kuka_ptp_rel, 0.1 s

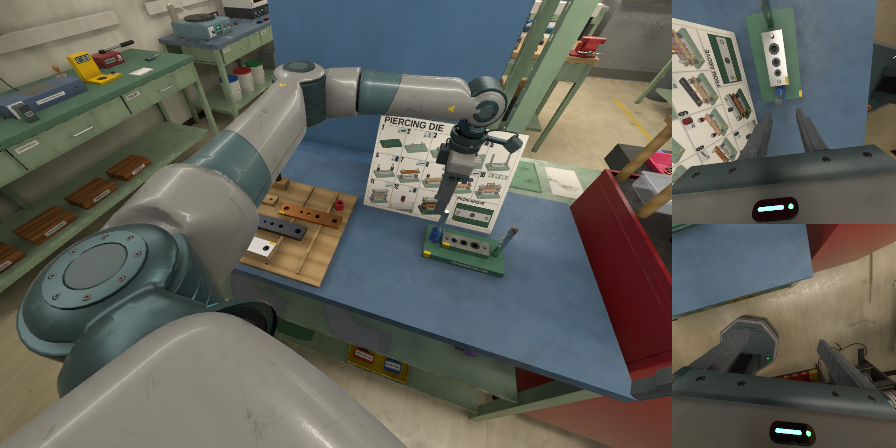R joints 67 54 -49 134 -85 115 -104, 439 -283 233, 0 0 -100, 0 -100 0, 128. L joints 90 33 -90 91 -90 89 -9, 658 177 175, 0 0 -100, -92 -38 0, 44. Torso joints 741. Base. Head 42 48. Camera 114 52 644, 49 45 -75, 67 -74 0

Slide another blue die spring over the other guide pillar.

L: PTP_REL {A1 0.83, A2 1.71, A3 0.46, A4 1.83, A5 0.78, A6 0.88, A7 0.17}
